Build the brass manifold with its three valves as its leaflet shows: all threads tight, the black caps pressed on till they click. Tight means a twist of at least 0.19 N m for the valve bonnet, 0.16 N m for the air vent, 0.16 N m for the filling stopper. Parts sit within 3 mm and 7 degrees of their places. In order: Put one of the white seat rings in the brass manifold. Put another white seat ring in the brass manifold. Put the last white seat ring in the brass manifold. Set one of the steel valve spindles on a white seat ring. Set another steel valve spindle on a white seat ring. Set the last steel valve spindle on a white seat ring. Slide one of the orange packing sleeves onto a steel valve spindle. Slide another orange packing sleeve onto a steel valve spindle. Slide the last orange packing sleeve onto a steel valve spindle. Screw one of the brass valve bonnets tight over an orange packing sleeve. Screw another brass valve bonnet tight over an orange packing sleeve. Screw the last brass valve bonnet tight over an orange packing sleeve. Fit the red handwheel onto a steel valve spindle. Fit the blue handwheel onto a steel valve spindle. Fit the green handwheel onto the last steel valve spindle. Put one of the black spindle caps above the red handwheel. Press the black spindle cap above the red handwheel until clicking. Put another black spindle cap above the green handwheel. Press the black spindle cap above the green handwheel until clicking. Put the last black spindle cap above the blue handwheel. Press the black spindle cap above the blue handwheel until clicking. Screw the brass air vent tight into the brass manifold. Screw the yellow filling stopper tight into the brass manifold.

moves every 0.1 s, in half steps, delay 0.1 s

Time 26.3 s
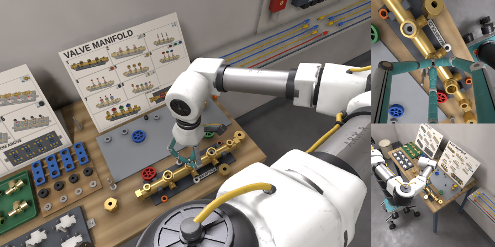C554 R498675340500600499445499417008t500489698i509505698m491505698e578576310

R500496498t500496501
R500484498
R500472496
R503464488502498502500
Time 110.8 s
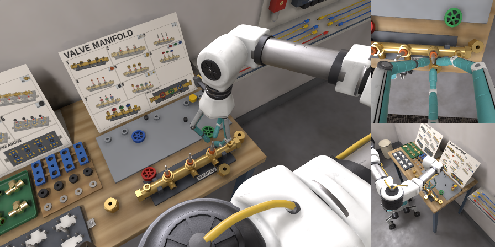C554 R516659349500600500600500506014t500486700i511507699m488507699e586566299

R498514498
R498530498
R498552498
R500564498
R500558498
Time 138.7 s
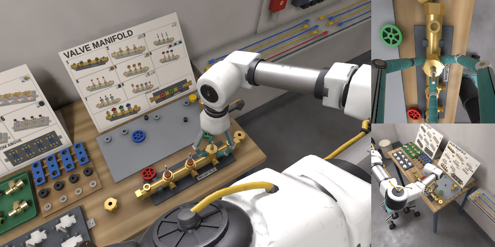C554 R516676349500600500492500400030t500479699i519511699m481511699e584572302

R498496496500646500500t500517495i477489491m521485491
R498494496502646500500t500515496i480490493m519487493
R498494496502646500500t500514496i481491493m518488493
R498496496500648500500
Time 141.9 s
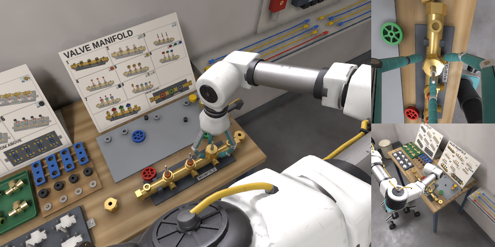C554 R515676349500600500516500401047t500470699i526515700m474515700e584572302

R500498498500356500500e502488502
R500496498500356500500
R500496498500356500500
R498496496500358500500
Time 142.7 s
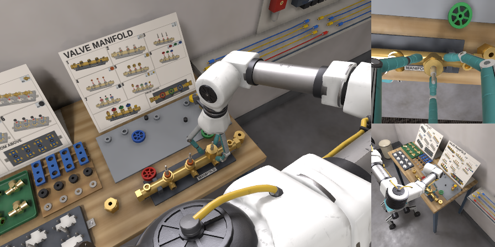C554 R515676349500600500599500516046t500471699i525514700m474515700e583571303

R500496498500444502500t500505500i495497500m505497500
Rt500505500i495497500m505497500
Rt500505500i499500499m501500499
R498498496t500504498i493496497m508497497
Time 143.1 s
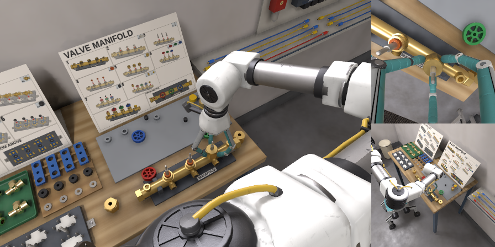C554 R516676349500600500585500553034t500477700i520512700m479511700e584571302

Rt500512496i483489494m518491494
Rt500519493i474484489m527485489
R498496498500524498500t500520493i473484489m528484489
R498496496500566498500m527485489
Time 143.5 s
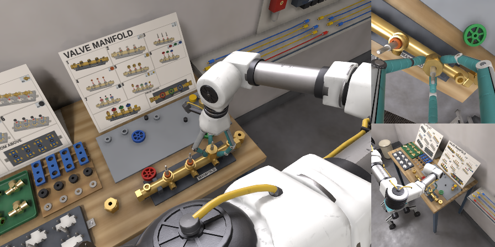C554 R515677349500600500584500555031t500478699i519511699m481511699e584571302

R498496498500606500500t500519494
R498496498500630500500
R500496498502638500500
R500496496500642500500
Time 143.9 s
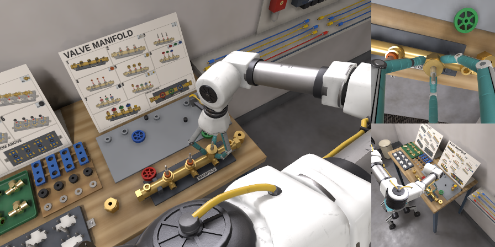C554 R515677349500600500599500512030t500479698i519511699m481511699e584572302

R500496496500644500500
R500496496500644500500
R498496496500644500500
R498496496500644500500i472486489m526484489
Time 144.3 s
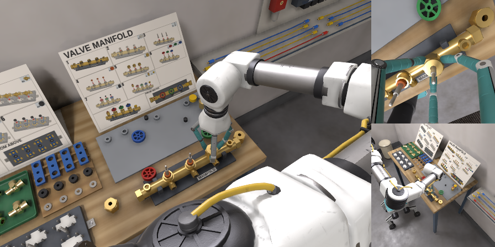C554 R515677349500600500579500439030t500479698i519510699m481511699e584572302

R498496496500644500500
R498496496500644500500
R498496496500642500500
R498496496500642500500
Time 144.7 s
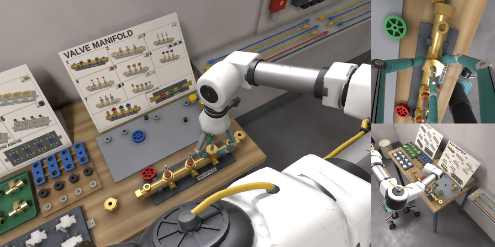C554 R516677349500600500512500401030t500479698i519511699m481511699e584572302

R498496496500642500500
R498494496500644500500
R498494496500620498500
R498496496500580498500i471489489m524482490
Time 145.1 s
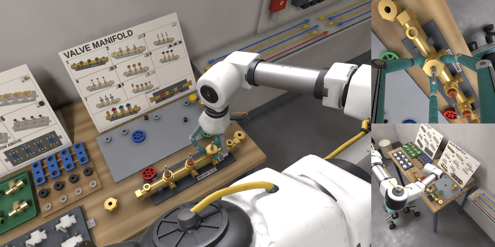C554 R516677350500600500439500421031t500479698i520509699m482512699e584572302

Ri469491489m521480490
R499496494500516500500i467493489m519479490
hold
Ri466494489m518478490
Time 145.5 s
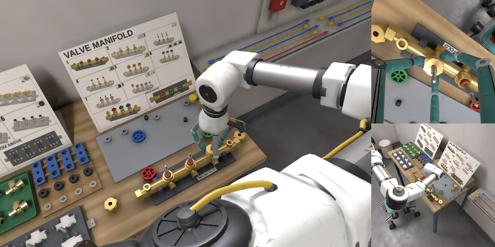C554 R515677350500600500416500446031t500479698i522508699m485514699e584573302

Rt500514496i476492493m515485494
R499494494500504500500t500505499i491498498m505494498
Rt500499500i501500500m500501500
R499496494500504500500t500499500i501501500m499501500
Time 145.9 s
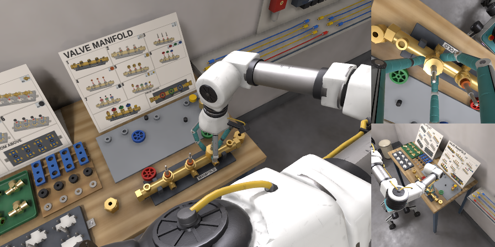C554 R515677350500600500415500447032t500478699i523508700m484513699e584573302

R499494494t500499500i501501500m499501500
R499482494t500499500i502502500m498501500
R500464496t500496500i504503500m494502500
R500444496t500494500i502504500m493501500
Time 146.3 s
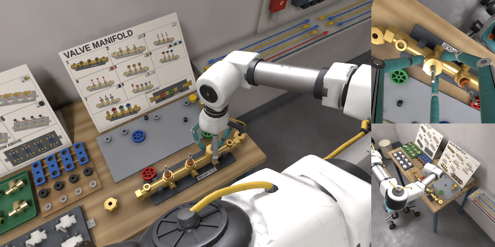C554 R515676349500600500414500448037t500475699i525509700m482515699e584572302

R498432498500498500500i500504500m494500500
R500432498500486500500t500499500i499503500m497499500
R502438500500470500500
R507446505500446500500i500501500
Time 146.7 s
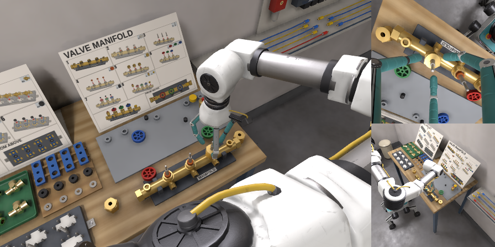C554 R515667349500600500415500447047t500469699i526514700m475516700e585569300

R513452509500428500500m499500500
R522462516500416500500
R528474521500410500500
R533490525500408500500i500501500
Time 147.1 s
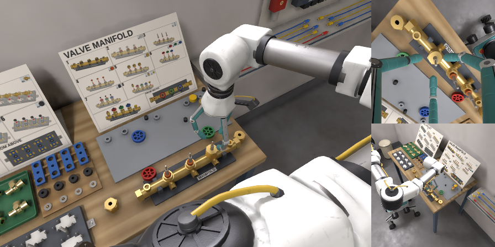C554 R517659351500600500438500422047t500470699i526514700m474515700e586567298

R537500526500406498500
R537508526500406500500
R537514526502406500500
R535518526502406500500
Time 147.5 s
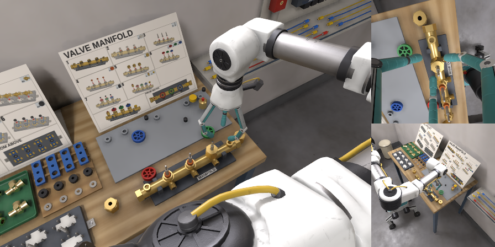C554 R523659355500600499484499401047t500470699i526515700m474515700e587566297

R535518524502406500500
R535518526500406500500
R535518526500406500500
R535518526500406500500
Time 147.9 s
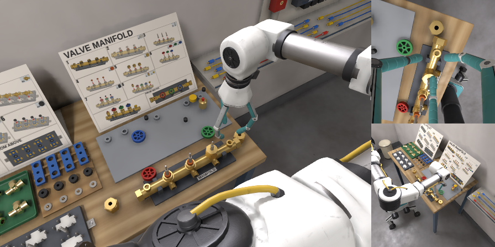C554 R529662360500600500535500406047t500470699i526515700m474515700e587566297

R535520524502406500500
R533522523502406500500
R531524523502406500500
R528528521500412500500
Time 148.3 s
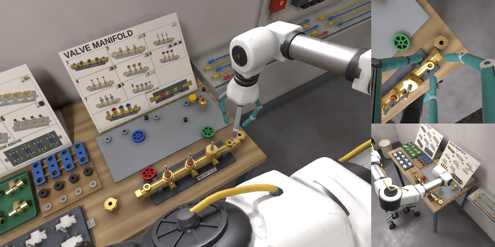C554 R535666364500600500577500436047t500470699i526515700m474515700e587566297

R526532519500420500500
R522540516500442500500
R517544512502462500500
R513546507
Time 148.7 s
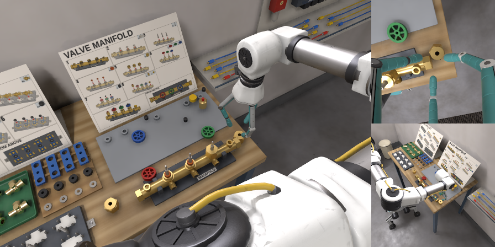C554 R539671368500600499597500476047t500470699i526515700m474515700e586568298

R506544503e493510513
R502530500
hold
hold
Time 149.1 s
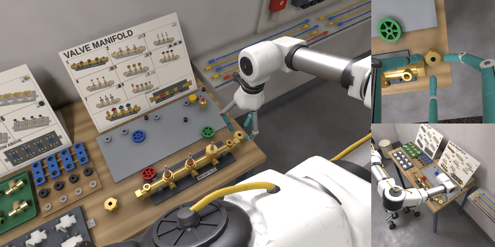C554 R541678369500600500599500484047t500470699i526515700m474515700e585570300

R500500496
R500498496
hold
R498502496
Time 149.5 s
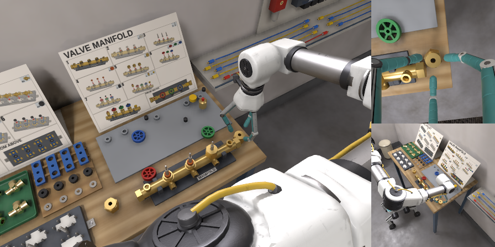C554 R541679369500600500599500484047t500470699i526515700m474515700e585570300

R498510498500502500500
R498524498500504500500
R498536498
R498538496
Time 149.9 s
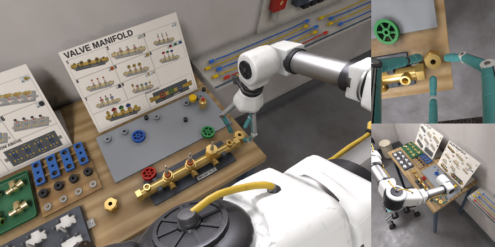C554 R541682370500600500598500483047t500470699i526515700m474515700e585571301

R498534498
R498524498t500504500i495497500m504497500
hold
R500506496t500504500i495497500m504497500
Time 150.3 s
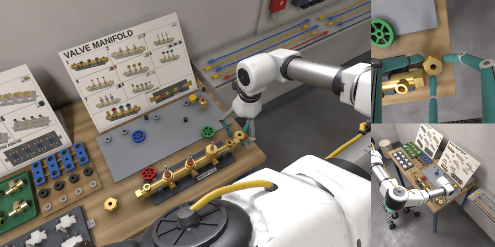C554 R541687370500600500598500482042t500472699i523514700m476514700e584573302

Rt500504500i495497500m505498500
Rt500504500i495497500m505498500
Rt500504500i500499499m505498500
Rt500504499i493496497m506497498
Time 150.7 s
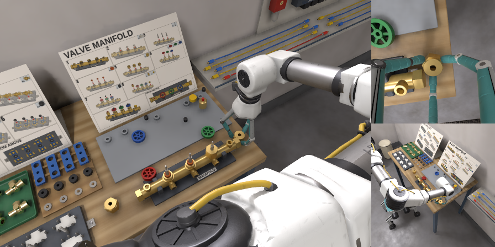C554 R541688370500600500598500482034t500476699i520512700m480512700e584574302

Rt500511497i483490494m515491495
Rt500514496i479488493m518489493
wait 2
Rt500513496
hold
R496496498
hold
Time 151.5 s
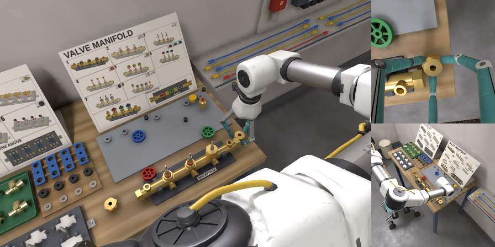C554 R541688369500600500598500482031t500478699i519511699m481511699e584574302

hold
hold
hold
R500480496
R500460496
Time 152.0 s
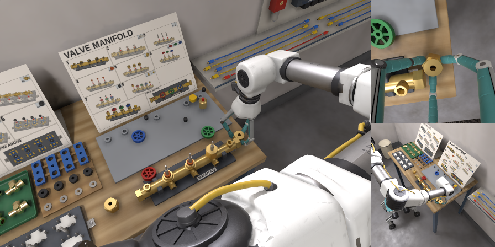C554 R541688370500600500598500482031t500478699i519511699m481511699e583574302

R500428496
R498404496
R496396496500494500500t500515495i479488492m521489492
R493402495500484500500t500517494i476486491m523487491
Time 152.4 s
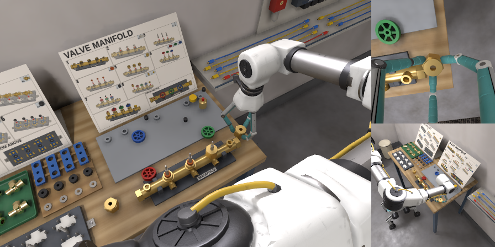C554 R541677369500600500598500482031t500478699i519511699m481511699e585570300

R487412487498460500500t500519493i473485489m526486489
R480422484500438500500t500519494m525485489
R467432475500418500500
R458442468500406500500
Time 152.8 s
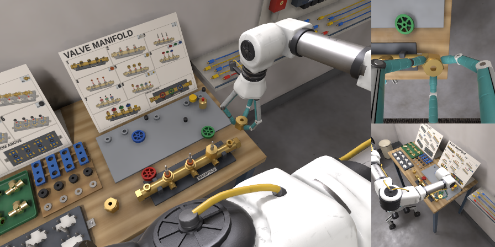C554 R539664368500600500600500505030t500479698i519511699m481511699e587566297

R447456462500402498500
R441468456500400498500
R437478455500400500500
R436482453498398500500
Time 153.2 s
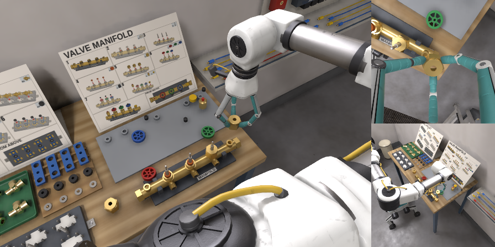C554 R531657363500600501583499555030t500479698i519511699m481511699e588564296

R436484453498398500500
R436484453498398500500
R436484453498400500500
R436484453500400500500
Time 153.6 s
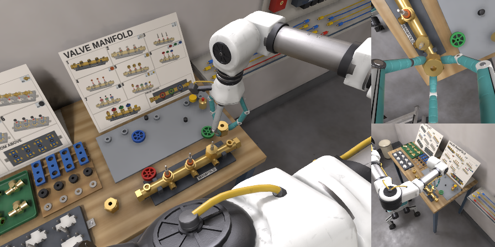C554 R521655356500600500541500591030t500479698i519511699m481511699e587565298

R434484453500400500500
R434484453500400500500
R434484453498400500500
R436486451498402500500e487510524
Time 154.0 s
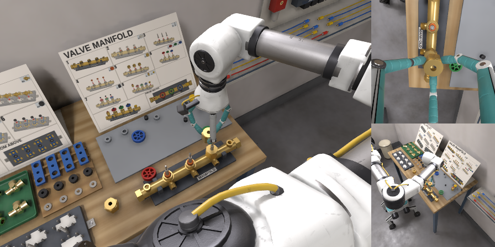C554 R511653349500600500487500599030t500479698i519511699m481511699e585568300

R436490453498416500500e485510526
R441496454500434500500
R454512465500458500500
R469522475
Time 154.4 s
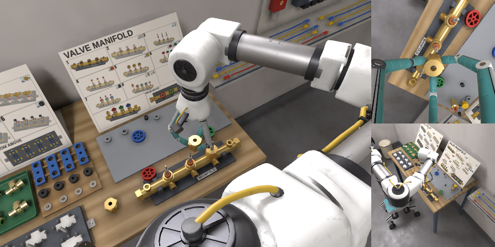C554 R501652342500600500445500583030t500479698i519511699m481511699e582570305

R484522486
hold
hold
hold
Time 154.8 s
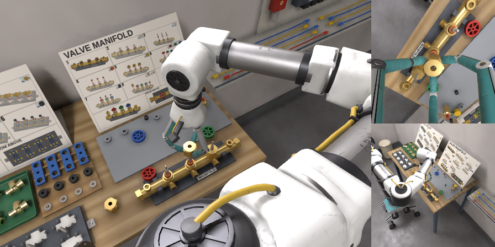C554 R499656340500600500440500580030t500479698i519511699m481511699e580572307

hold
R500508498502500504500t500518495m526485489
R500522498505500506500
R500540498505500506500
R500552498
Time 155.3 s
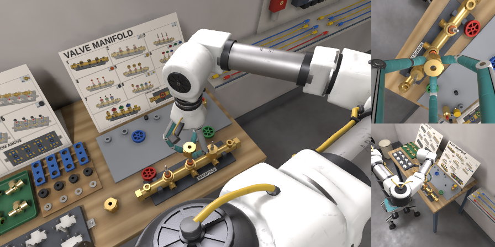C554 R499657340499600501440499580030t500478698i519511699m481511699e581572307

R500556498
R498554498
R500542496
R500532496
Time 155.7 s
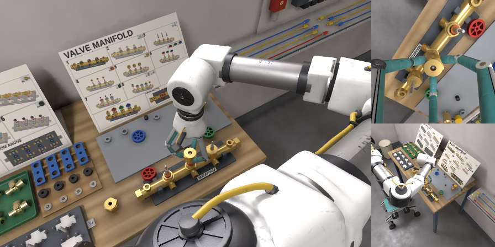C554 R499666340497600502440497580030t500478698i519511699m482511699e581574306

R498524496
R498522496
R498524496
R500524496
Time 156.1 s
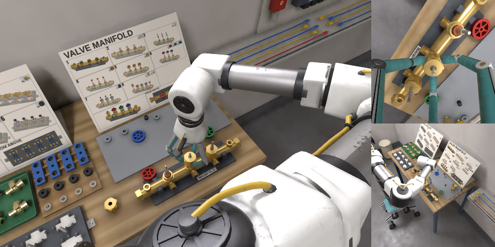C554 R499671340497600502440497580030t500478698i519511699m482511699e580575307

R498522496
R498518496
hold
hold
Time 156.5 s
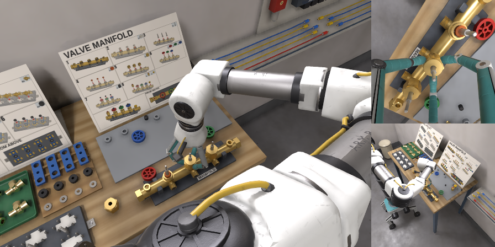C554 R499675340497600502440497580030t500478698i519511699m481511699e580577307

hold
R498502496500544500500
R498502496500588500500
R497502494500624500500
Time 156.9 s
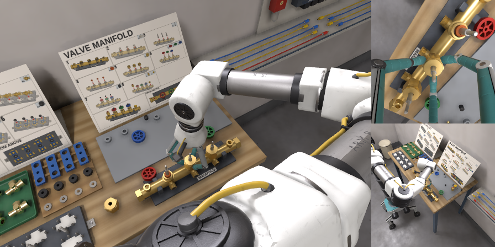C554 R499676340497600502443497582030t500478698i519511699m482511699e579577308

R497502494500638500500
R495502494502644500500
R495502494502646500500
R495502494502646500500e498502504
